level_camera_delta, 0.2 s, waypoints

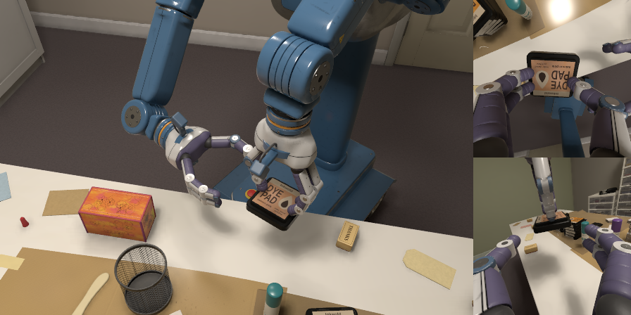R 2 540 480, 76 0 -65, -64 13 -76, 94, tips 0 -56 146, 12 55 147, -12 55 147. L 74 513 420, 0 100 -1, -81 1 59, 47, tips 0 31 145, 12 -34 147, -12 -34 147. Camera 684, 1 72 70, 100 -1 0

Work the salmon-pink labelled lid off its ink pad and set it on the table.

R499500500500500500501t500500501i500500500m500500500 L478496515500507500485t500467486i500528492m500528492
